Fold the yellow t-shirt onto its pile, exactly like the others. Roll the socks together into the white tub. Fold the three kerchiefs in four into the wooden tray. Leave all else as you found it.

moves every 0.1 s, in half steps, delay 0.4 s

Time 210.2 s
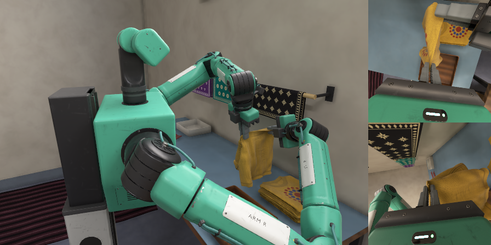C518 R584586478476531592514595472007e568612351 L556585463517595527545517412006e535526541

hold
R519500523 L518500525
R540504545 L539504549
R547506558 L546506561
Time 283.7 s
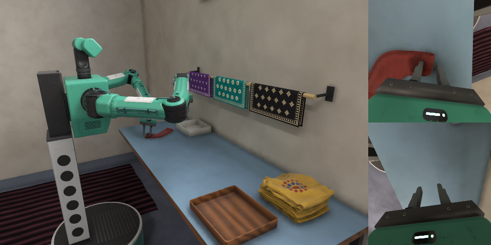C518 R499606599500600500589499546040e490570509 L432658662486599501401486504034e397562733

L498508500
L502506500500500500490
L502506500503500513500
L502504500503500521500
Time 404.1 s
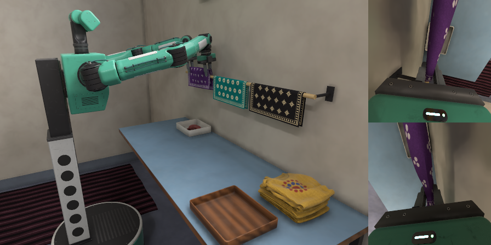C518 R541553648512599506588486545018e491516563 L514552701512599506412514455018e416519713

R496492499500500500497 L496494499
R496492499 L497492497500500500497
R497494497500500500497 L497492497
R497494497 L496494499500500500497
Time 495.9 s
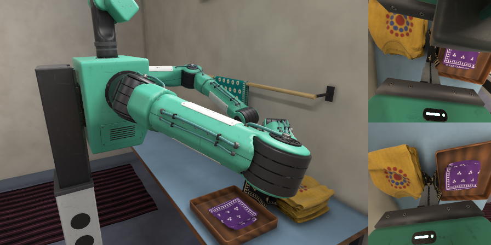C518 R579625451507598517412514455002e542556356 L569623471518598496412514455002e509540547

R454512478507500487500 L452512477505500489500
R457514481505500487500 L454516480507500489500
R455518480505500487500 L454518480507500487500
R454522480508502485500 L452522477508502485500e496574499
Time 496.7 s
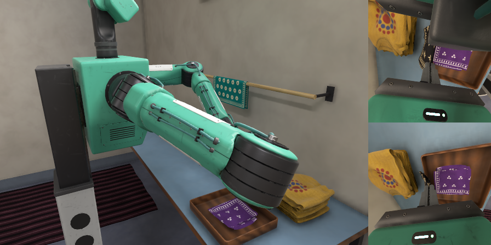C518 R563630442523594525416532457002e531551344 L553628462534594504416532457002e510537542

R474518489504500493500 L472518487e488552489
R488506497
hold
hold
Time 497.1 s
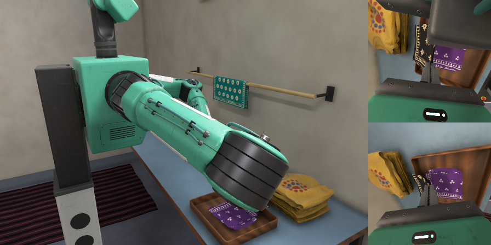C518 R555636438532590530419542459002e524548338 L545634458542590508419541459002e508556542

hold
hold
R498498500500500498500
R498498500
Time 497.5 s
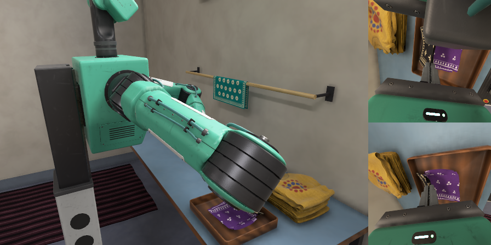C518 R552638437534589531420545460002e523548338 L542636457545589510420545460002e507563541

hold
hold
hold
hold
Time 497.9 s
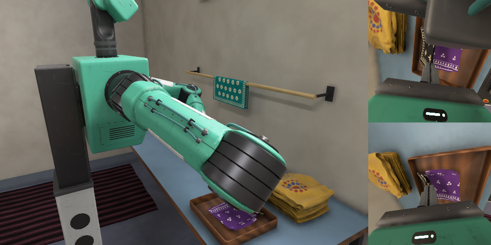C518 R552638437535588532421546460002e523548338 L542636457545589510420545460002e507563541

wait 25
R485516492501500494500 L483516494501500494500e492530490
R472532487503500488500 L470532486505500489500e484558481
R467536485505500487500 L465538485505500487500e479570478
R470532486505500489500 L470534488505500489500e477564484
R476530490504500493500 L476530490504500493500e477558486
R481528493503500495500 L479528493504500493500e474556487
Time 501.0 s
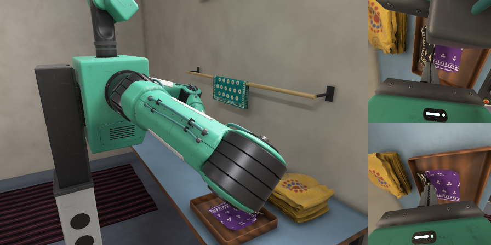C518 R552638437535588532421546460002e523548337 L542636457546588510421546460002e506565541

R485524494503500495500 L481526493503500495500e476548490
R485524492501500494500 L483524494503500495500e480540491
R487520495501500496500 L487520495e484532492
R490516498501500496500 L490516498501500496500e485526494
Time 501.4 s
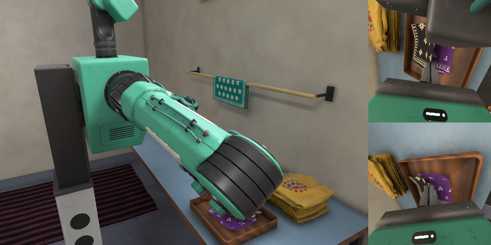C518 R545647433542584535425554462002e522550337 L535645453553584513425553461002e501578537

R494508499 L494508500e490516498
hold
hold
hold
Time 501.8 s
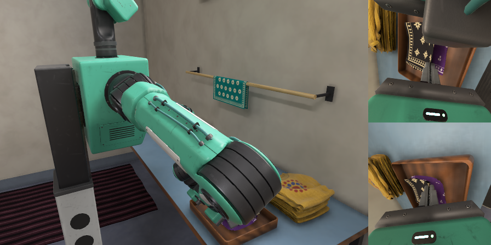C518 R543652432544582537427557462002e522553337 L532650452556582515427557462002e497587535

hold
hold
R498496501500500500510 L498496500500500500510
R496494499500500500516 L496494499500500500516
R496492499 L496494501
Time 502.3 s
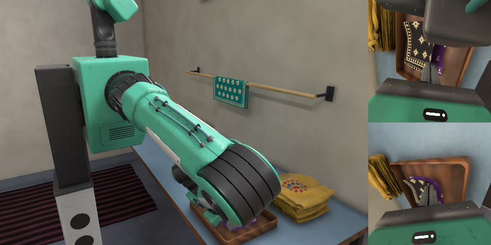C518 R542654431545581537427558463002e522554337 L532652452556581515427557462002e496589535

R496492501500500500508 L496492501500500500508
R498492501 L498492501
R496492501500500500503 L496492499500500500503
R488486497 L489486495
R481480493500500500504 L482480491500500500504
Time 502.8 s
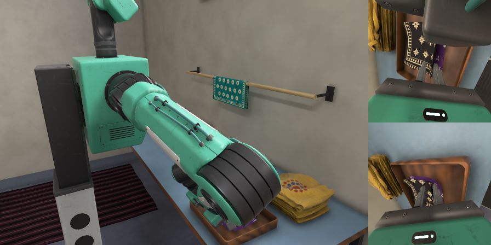C518 R542653431545581537427557463018e521553337 L532651452556581515427557462018e496589535

R480478491 L480478491
R480478491500500500503 L479478493500500500503
R479478493 L479478493
R481480493 L481480493
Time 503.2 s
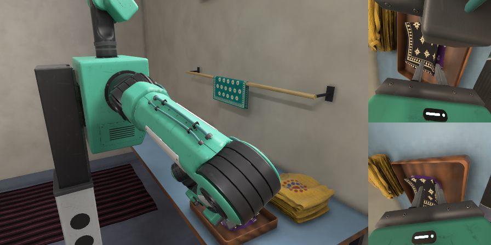C518 R542652431545581537427557463029e521552337 L531650451556581515427557462029e496589535

R486486497 L487486495
hold
hold
hold
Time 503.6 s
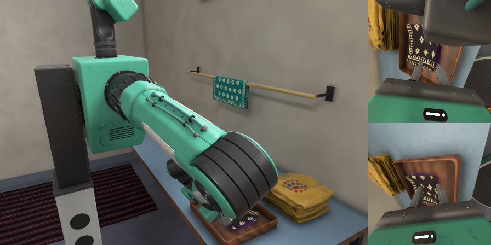C518 R538647429545581537427557463036e519547335 L527645449556581515427557462036e496588534

hold
R513478514494502509503 L509478521496500509503
R527458530487502517504 L521456540491500518504
R534444546486500523500 L529446557490498524500
R528444551486500523503 L525446562489498526503
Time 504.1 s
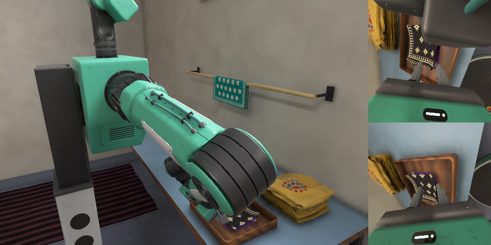C518 R536645428545581537427557463036e518546334 L526644449556582515427557462036e497588533

R524442552486500523500 L520442565489500526500
R521440555485500525500 L517440570489500526500
R520438559485500525500 L514438574490498524500
R516442558486500523500e566526558 L510442573490498522500
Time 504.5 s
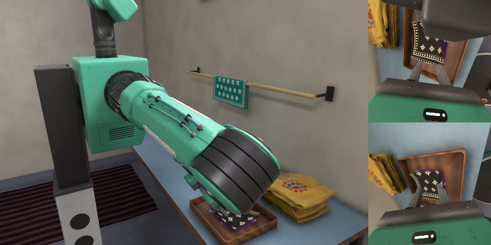C518 R540640432539587532422549460040e520547336 L529638454549587512422549460040e497585543

R507462537492502515500 L505462547494498515500
R500484515497502505503 L499484518499500506503
L496498499
hold
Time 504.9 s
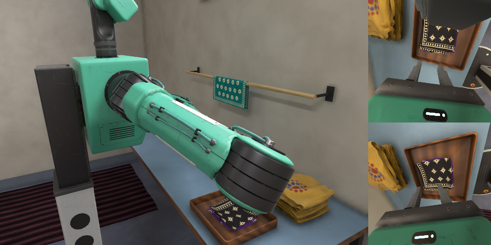C518 R546628443523595522415530456043e530553344 L533626468531595505415530457043e496581559

hold
hold
hold
hold
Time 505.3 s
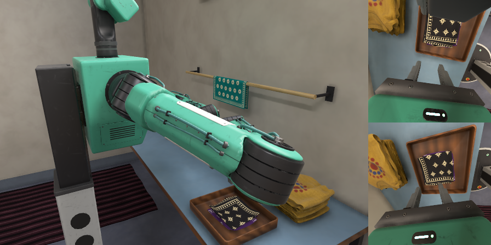C518 R548622450514598517413520456046e536555349 L535620476522597501413521456046e495579564

hold
L496500499
hold
hold
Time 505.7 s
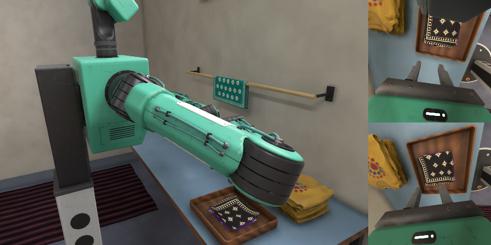C518 R548622450514597517413521456046e536555349 L535620476523597502413521456046e495579564

hold
R500484516 L499484520
R502470533 L498470541
R504464542498500500500 L499464551501498502500
R504464542 L499464553e494474540
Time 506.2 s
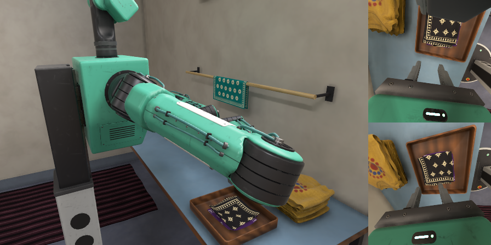C518 R548622450514597517413521456046e536555349 L535620476523597502413521456046e495579564

R503462544498500500500 L498462555
R500462548 L495462559
R500462549498500500500 L493462560
R499460551 L492460562501500502500
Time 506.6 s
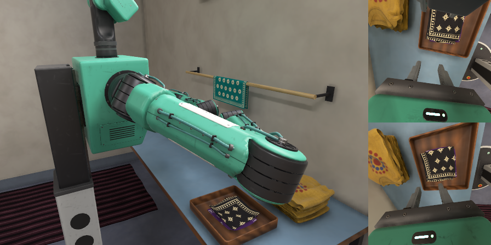C518 R549617455515598517413521456046e540557354 L535616483522598502413521455046e494577569

R498458555498500500500 L493460566
R498460557 L493460568
R496460557498500500500 L490460570
R496460557 L490458570502500500500
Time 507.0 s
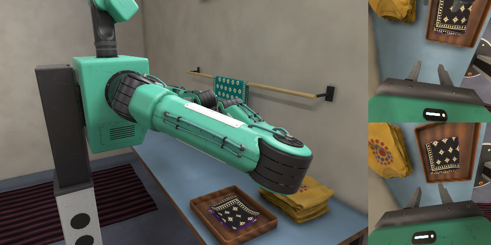C518 R550610464515598515413520456046e548559364 L534608495522598502413520455046e491572580

R495458559 L490458572501500502500e468446560
R497458561498500500500 L489460574501498502503e466436561
R497458561 L489458574
R494458563 L489458574
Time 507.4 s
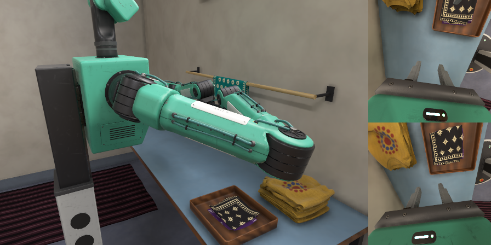C518 R550603475514598515413520455046e556560378 L533601507521598503413520456046e485567591

R495458561498500500500 L491458574
R495458561498500500503 L489460574501500502500
R495458561e517464572 L489458574
R495458561e515446562 L489458574
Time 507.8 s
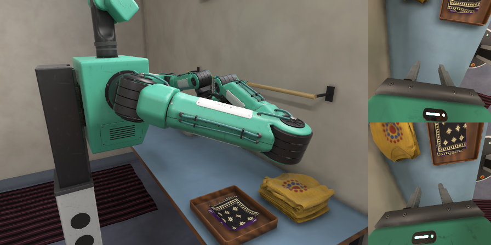C518 R550594487514598513413519455046e562558394 L532593522519598504413519455049e478556603

R498458557498500500500e511450561 L492458572
R498458555e506460564 L493458568502500500500
R498460555e504450559 L493460566
R498460555e502446556 L493460566
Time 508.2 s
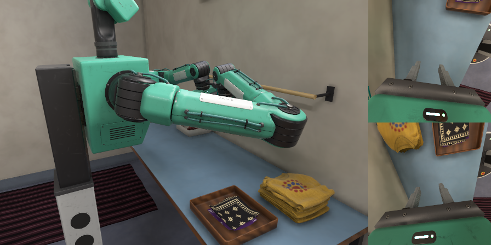C518 R549585502514598512413518455049e566554410 L530583540518598505412518455049e468551612

R499460551500502500500e498456555 L493460566501498502500e461458523
R500462548498502500500 L492464562e464454520
R502458548 L497456559e464460518
R499464545e492468547 L496464555e468484512
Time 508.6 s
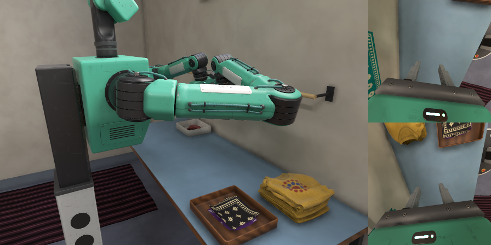C518 R549576514514598511413518455049e568543422 L528575555518598505412518456049e458546619

R501460544e491462545 L498460557e476484512
R504458542500500500503 L498460555502500500503
R504458542 L498458555
R504460542e486466546 L499456553
